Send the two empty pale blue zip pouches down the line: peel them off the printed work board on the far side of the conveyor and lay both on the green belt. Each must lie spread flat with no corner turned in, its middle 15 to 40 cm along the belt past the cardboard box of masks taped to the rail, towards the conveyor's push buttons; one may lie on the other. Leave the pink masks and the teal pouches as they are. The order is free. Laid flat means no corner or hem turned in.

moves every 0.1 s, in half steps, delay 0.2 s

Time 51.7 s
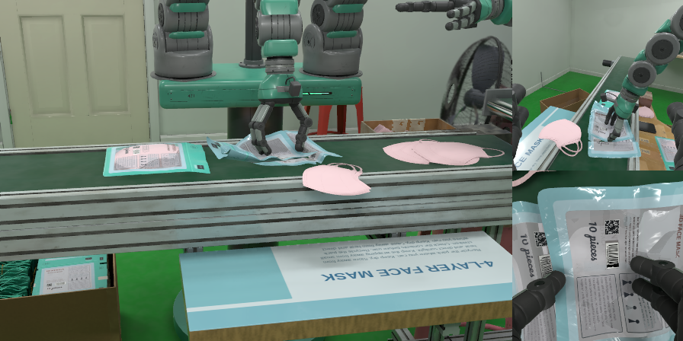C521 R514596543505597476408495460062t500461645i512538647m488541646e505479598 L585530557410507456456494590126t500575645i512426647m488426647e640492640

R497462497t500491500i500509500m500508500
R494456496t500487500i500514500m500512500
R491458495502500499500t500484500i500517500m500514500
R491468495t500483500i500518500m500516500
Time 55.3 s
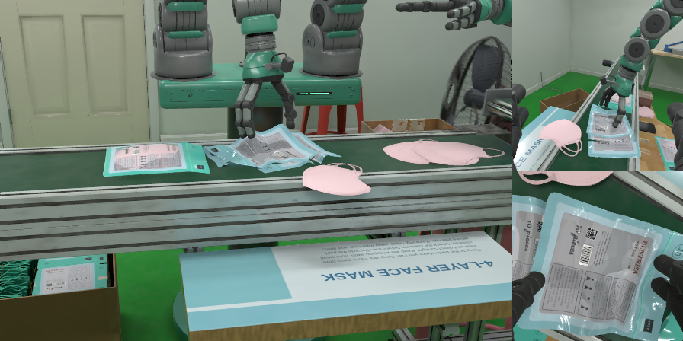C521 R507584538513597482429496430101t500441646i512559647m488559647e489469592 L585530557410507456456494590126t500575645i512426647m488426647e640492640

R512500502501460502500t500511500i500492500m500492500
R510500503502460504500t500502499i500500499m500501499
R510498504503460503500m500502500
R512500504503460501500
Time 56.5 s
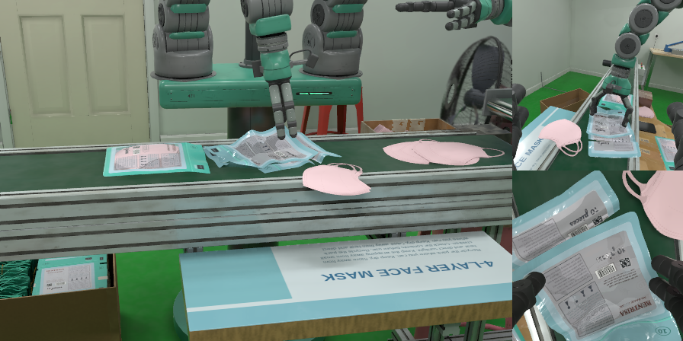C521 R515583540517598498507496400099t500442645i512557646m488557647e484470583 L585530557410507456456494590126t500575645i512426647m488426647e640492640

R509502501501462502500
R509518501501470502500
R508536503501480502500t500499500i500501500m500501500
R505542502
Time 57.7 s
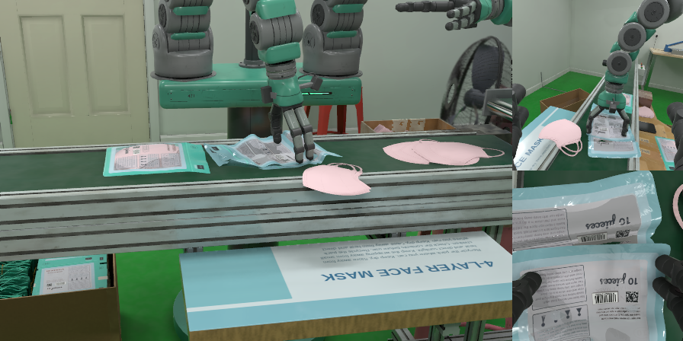C521 R518596541515599504540498408107t500437645i512561647m488561647e487480575 L585530557410507456456494590126t500575645i512426647m488426647e640492640

R512504508t500499500
R514500507
R511500506t500499500m500500499
hold
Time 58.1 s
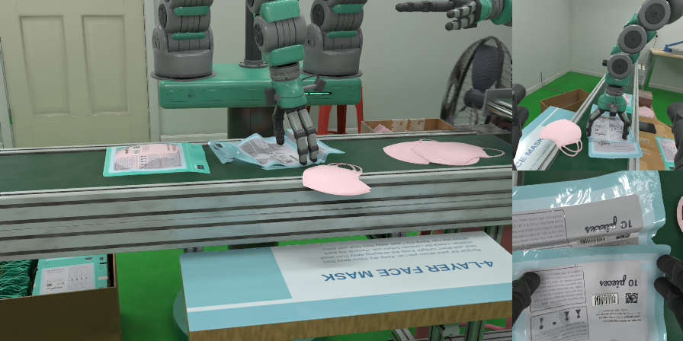C521 R521596542515599504540498408109t500436645i512562647m488562647e489480576 L585530557410507456456494590126t500575645i512426647m488426647e640492640

hold
hold
R500476500t500499500i500501500m500501500
R495452498t500497500i500502500m500503500
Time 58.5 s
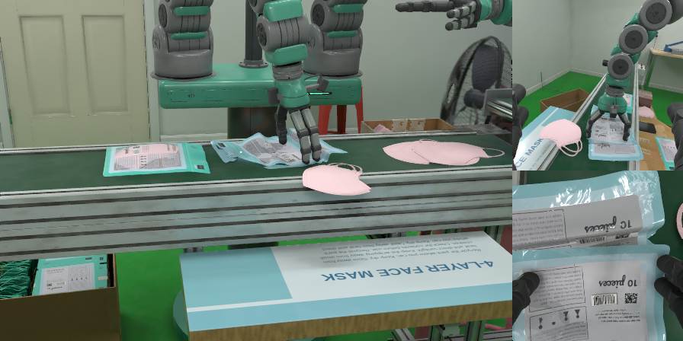C521 R521596543515599504540498408109t500436645i512562647m488562646e490480576 L585530557410507456456494590126t500575645i512426647m488426647e640492640

R482432492i500503500
R468426485t500499500
R463436485t500498500i500503500m500503500
R468458490
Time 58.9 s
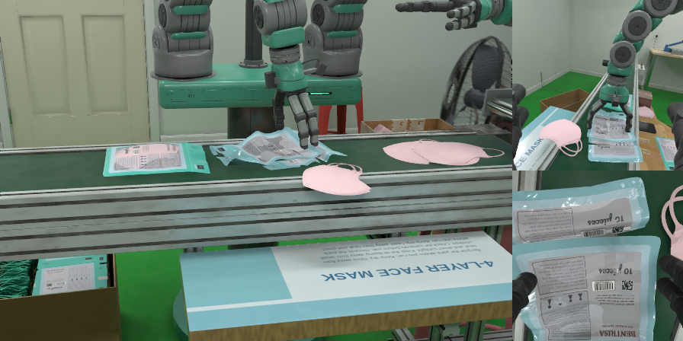C521 R519586542515599504540497408115t500433645i512565647m488565646e488475579 L585530557410507456456494590126t500575645i512426647m488426647e640492640

R480480493t500499500
R492492497
hold
hold
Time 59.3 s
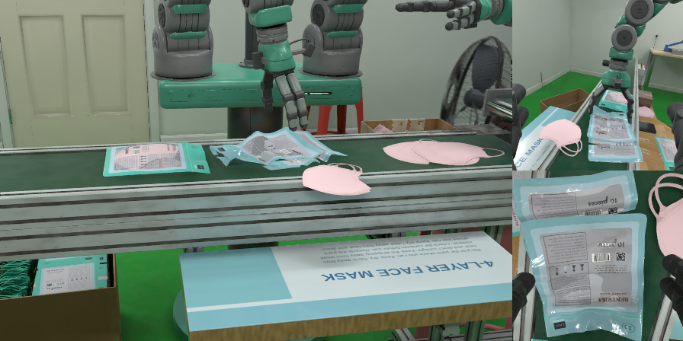C521 R513578540515599504540497408119t500432645i512567646m488568646e481469581 L585530557410507456456494590126t500575645i512426647m488426647e640492640

R486478503503508492500t500498500i500501500m500501500
R473452507504516483500i500502500
R462428507505522476500t500497500i500503500m500503500
R458420509506524474500t500499500i500501500m500501500
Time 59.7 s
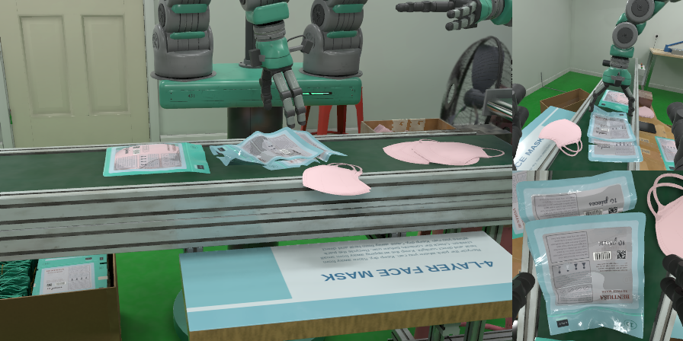C521 R512575540519598504537497407120t500431645i512568646m488568646e479468581 L585530557410507456456494590126t500575645i512426647m488426647e640492640

R456418509506524472500t500496500i500503500m500504500
R456418509506524472500t500499500i500501500m500501500
R464434506505522476500t500497500i500504500m500503500
R474452504504516483500
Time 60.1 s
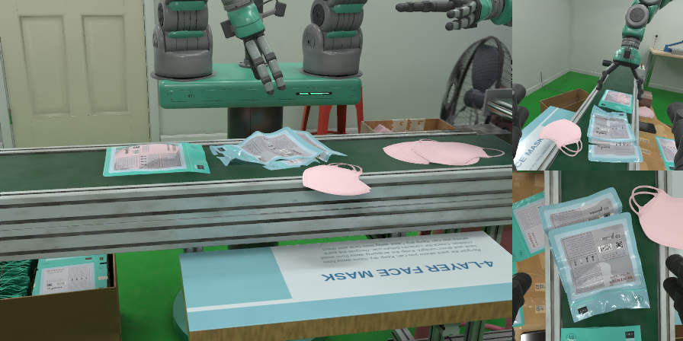C521 R504559542537593503520495402126t500427645i512571646m488572646e458460587 L585530557410507456456494590126t500575645i512426647m488426647e640492640

R486474503503508490500
R496490502m500501501
hold
hold
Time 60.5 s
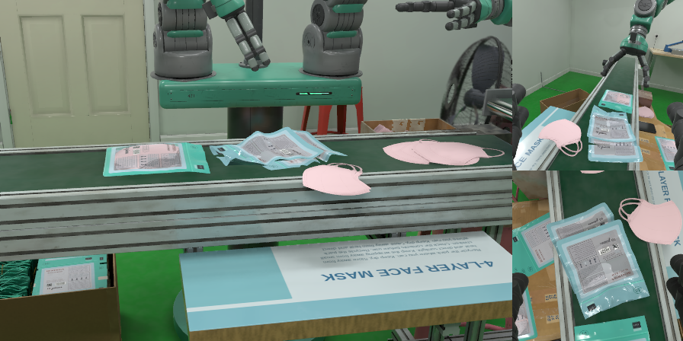C521 R499550543547588501510495401126t500425645i512575646m488574646e445456593 L585530557410507456456494590126t500575645i512426647m488426647e640492640

hold
hold
hold
hold
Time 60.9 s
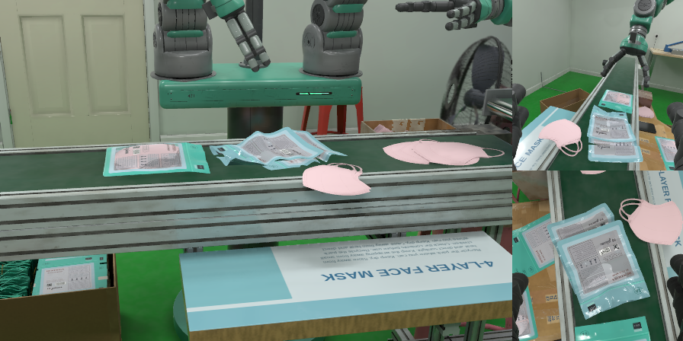C521 R499550543547588501510496401126t500425645i512575646m488575647e444456592 L585530557410507456456494590126t500575645i512426647m488426647e640492640

hold
hold
hold
hold
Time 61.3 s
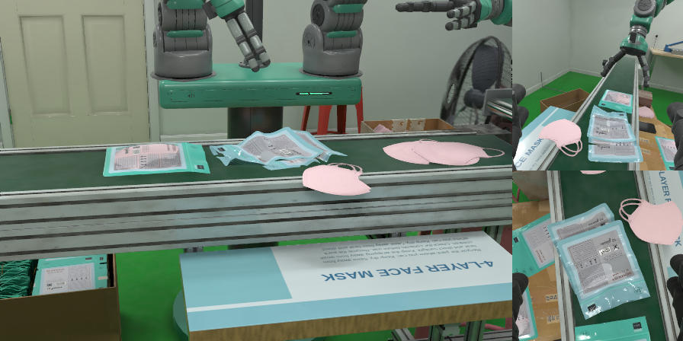C521 R499550543547588501510496401126t500425645i512575646m488574647e444456592 L585530557410507456456494590126t500575645i512426647m488426647e640492640

done
